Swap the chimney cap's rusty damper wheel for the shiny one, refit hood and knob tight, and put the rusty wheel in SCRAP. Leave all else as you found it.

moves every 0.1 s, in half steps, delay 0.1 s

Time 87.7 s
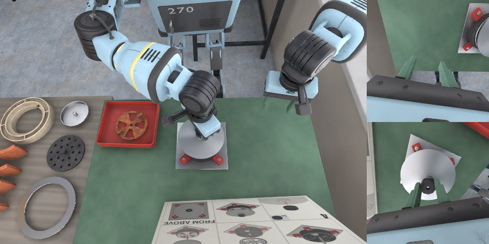C563 R496655314500600500455500589031e434599359 L552645327500600500403500522054e609593379

R502500501500610500500
R503500499500610500500
R503500499500608500500
R503500499500610500500
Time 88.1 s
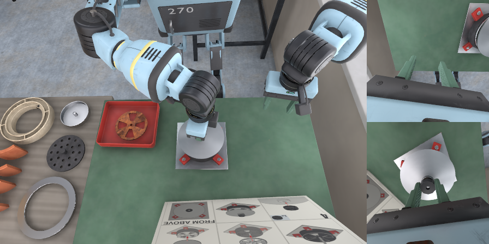C563 R496655314500600500536500593031e434597359 L552645327500600500403500522054e609593379

R501500498500610500500
R501500498500610500500
R500500500500610500500
R500500500500608500500e503484502
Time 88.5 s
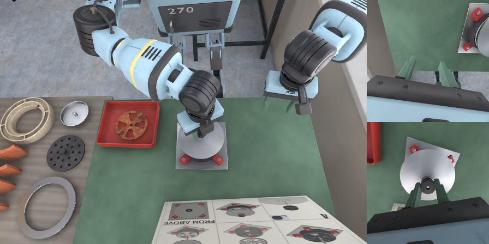C563 R496655314500600500594500535031e434595360 L552645327500600500403500522054e609593379

R500500500502608501500
R500500500502610501500
R500500500502610501500
R500500500502608501500
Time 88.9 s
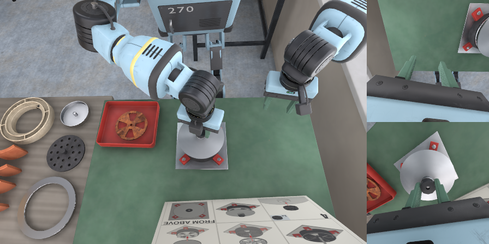C563 R496655314501600500589499454031e435593360 L552645327500600500403500522054e609592379

R500500500502608501500
R500500500502610501500
R500502500502610501500e509484504 Le499500502
R499502502503592499500
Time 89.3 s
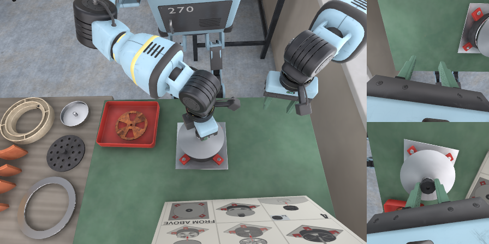C563 R496655314500600499526499403031e435590361 L552645327499600500403500522054e608592379

R499500502503558499500
R499500502503536499500
R499500502503528499500
R499500502503528499500
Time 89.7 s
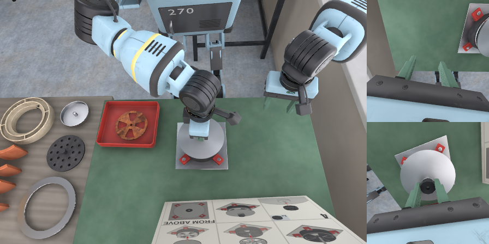C563 R496655314500600499485499401031e436588361 L552645327500600500403500522054e608592379

R499500502503530499500
R499502502503526499500
R499500502503518499500
R500500500500496500500
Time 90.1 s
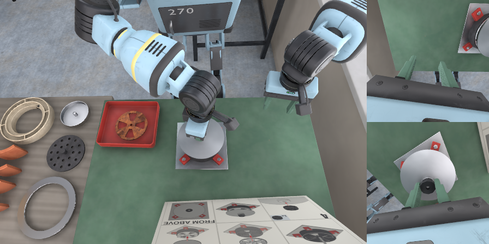C563 R496655314500600500469500405031e437587361 L552645327500600500403500522054e608592379

hold
hold
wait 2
R500498500500500500524
R500494500
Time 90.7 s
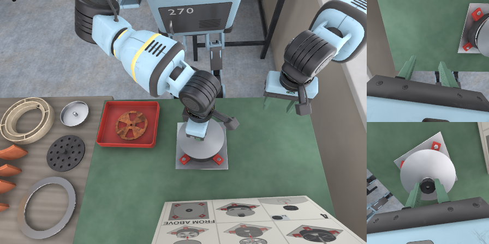C563 R496655314500600500471500404031e437588361 L552645327500600500403500522054e608592379

R500476500
R496456502500494500500
R479438510498470499500
R457430522500444500500
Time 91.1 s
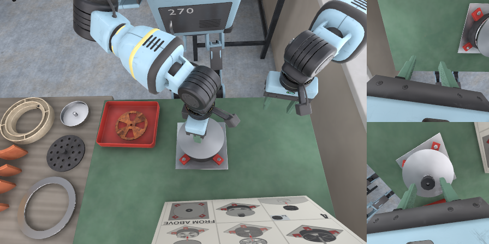C563 R496650314500600500473500404055e436585362 L552645327500600500403500522054e608592379

R439432532500420500500
R430442538500406500500
R431460536500408500500
R440478533500418500500
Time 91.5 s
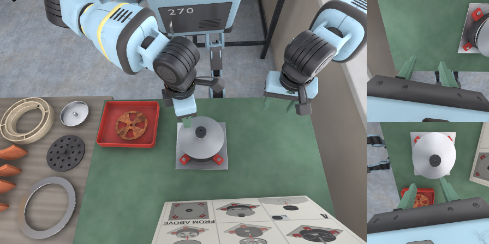C563 R484635321501600499528499404055e421578366 L552645327499600500403500522054e608592379

R459500523502442501500
R475516512502466501500
R488516507502484501500
hold
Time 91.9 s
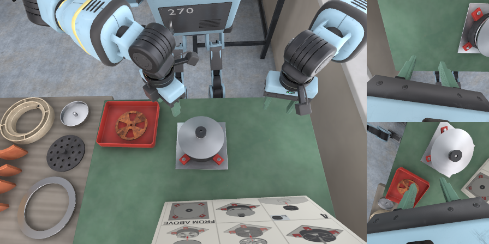C563 R474634326501600499568499427055e409579368 L552645327499600500403500522054e608592379

hold
hold
hold
hold
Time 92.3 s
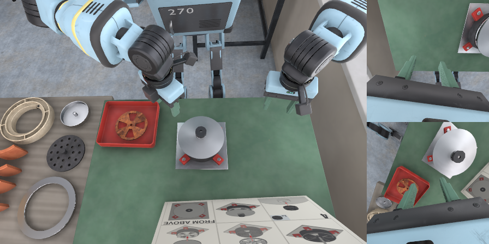C563 R473635326501600500570499428055e408579368 L552645327500600500403500522054e608592379

hold
hold
hold
hold
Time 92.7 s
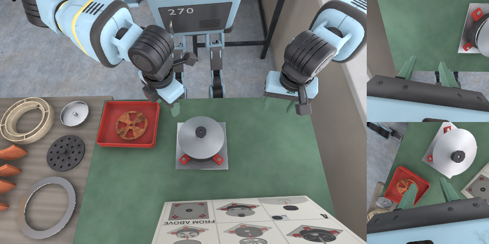C563 R473635326501600500570499428055e408579368 L552645327500600500403500522054e608592379

hold
hold
hold
hold
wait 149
done
